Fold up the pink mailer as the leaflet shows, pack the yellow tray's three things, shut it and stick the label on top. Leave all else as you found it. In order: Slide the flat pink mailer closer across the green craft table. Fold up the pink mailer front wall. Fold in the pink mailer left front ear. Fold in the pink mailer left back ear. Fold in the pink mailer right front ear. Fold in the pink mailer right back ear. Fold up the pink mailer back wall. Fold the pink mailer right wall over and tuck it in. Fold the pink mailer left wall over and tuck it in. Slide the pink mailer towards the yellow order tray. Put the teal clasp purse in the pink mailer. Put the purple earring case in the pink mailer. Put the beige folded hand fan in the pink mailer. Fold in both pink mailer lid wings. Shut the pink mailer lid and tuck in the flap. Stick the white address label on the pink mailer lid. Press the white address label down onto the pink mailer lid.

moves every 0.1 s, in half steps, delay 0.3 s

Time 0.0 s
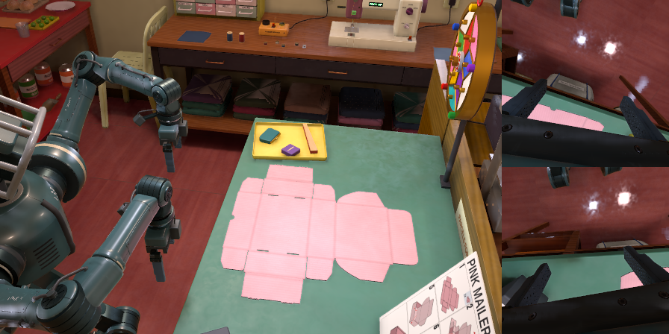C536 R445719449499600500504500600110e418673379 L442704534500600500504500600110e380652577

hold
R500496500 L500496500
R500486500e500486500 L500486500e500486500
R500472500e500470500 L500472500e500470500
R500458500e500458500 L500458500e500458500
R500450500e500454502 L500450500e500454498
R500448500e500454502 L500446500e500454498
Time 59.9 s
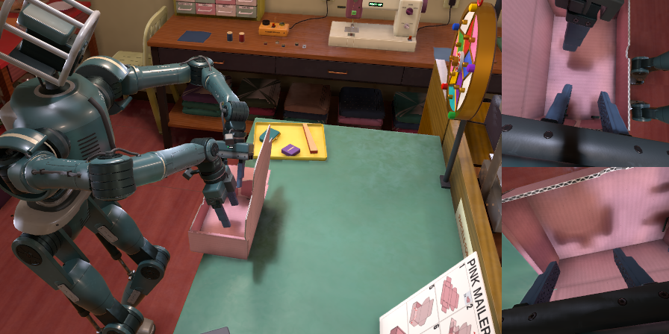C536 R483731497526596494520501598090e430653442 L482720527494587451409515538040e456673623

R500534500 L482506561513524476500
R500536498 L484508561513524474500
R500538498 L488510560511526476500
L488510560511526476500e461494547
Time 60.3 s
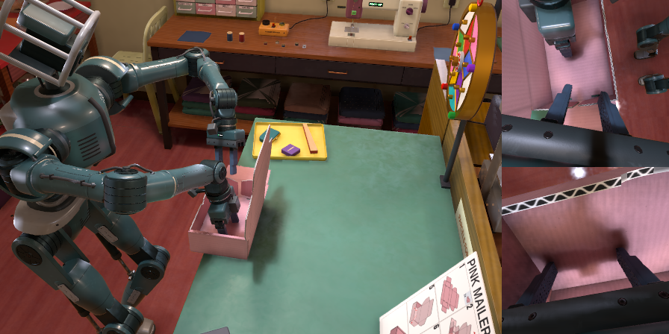C536 R482745497521598496519500598089e432659443 L478717537503591459422528556040e451670631

L490516558513526476500e461494545
L490522554513526476500
L491534548513526476500
L491542542511526476500
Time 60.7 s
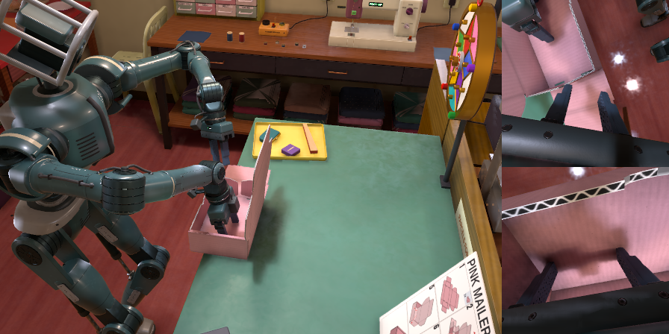C536 R482745497522598496519500598089e432660443 L475718549513593465438535570040e445670639

L493546540511526476500
L495546540513524476500
L495548538513524476500
L495548536511526476500
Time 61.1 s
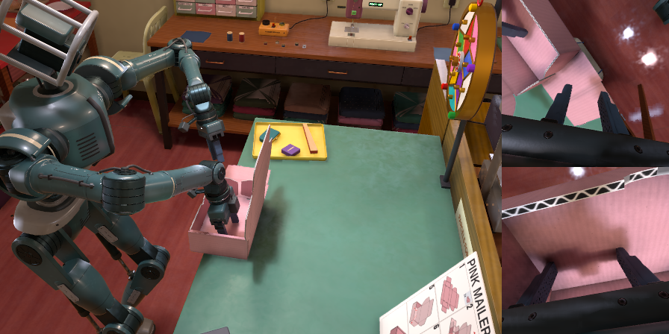C536 R482745497521598496519500598089e432660443 L472726561527592470464538585040e434672649

L495548536511526476500
L497548534513526476500
L503550528513526476500
L509554522511524476500
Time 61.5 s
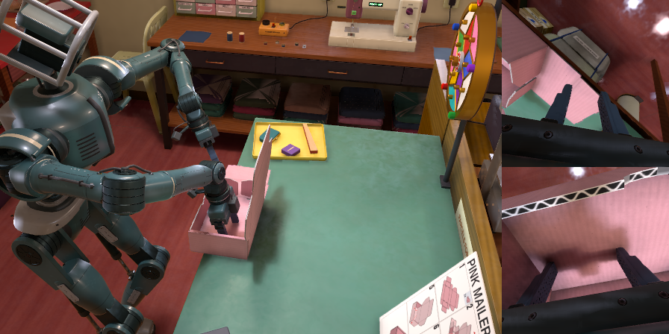C536 R482745497521598496519500598089e432660443 L470734568538589473485535592040e428674654

L512556516509522478500
L516556508507518482500
L536548499506510490500
L550532491500504496500
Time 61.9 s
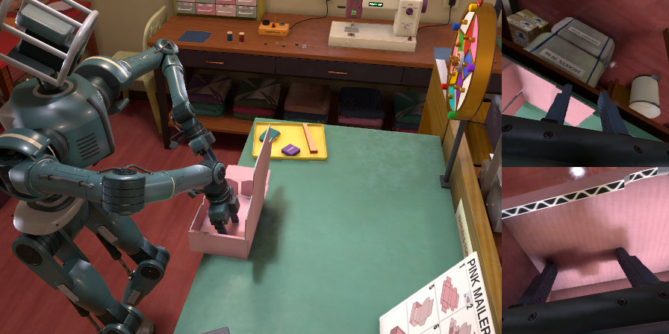C536 R482745497521598496519500598089e432660443 L470746575550582472511526596040e420677658

L540492491486500502500
L516456494472500509500
L504432492466500511500
L501422482464500511500
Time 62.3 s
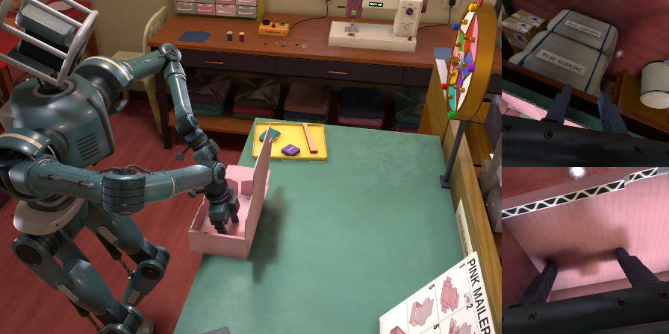C536 R482745497521598496519500598089e432660443 L477754575554579470520523595040e423680656

L501416468462502511500
L499416458462502511500
L496426446464502511500
L494442442466502511500
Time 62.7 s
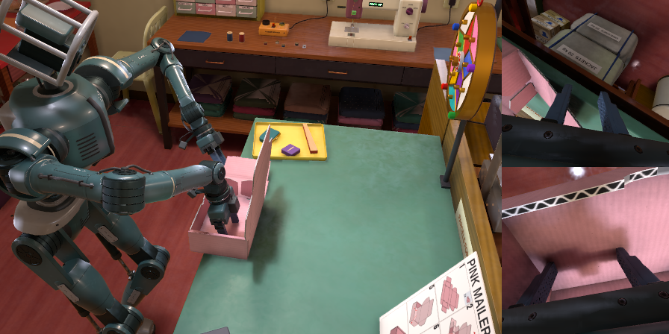C536 R482745497521598496519500598089e432660443 L477739572548573450517548586040e415674660

L497466462478500507500
L502490486
L504502496498500502500
L506504498
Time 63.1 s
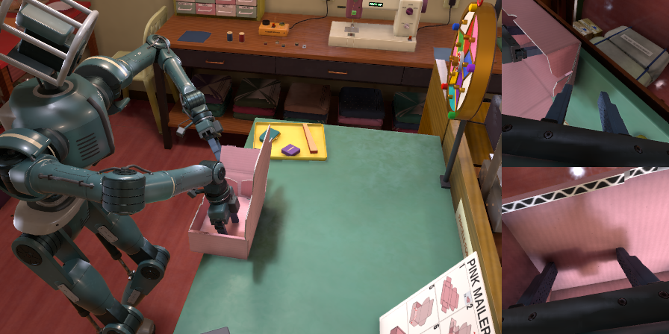C536 R482745497521598496519500598089e432660443 L475724561542561433514569571040e415673660

hold
hold
L506496486488504506500
L511490476478510513500
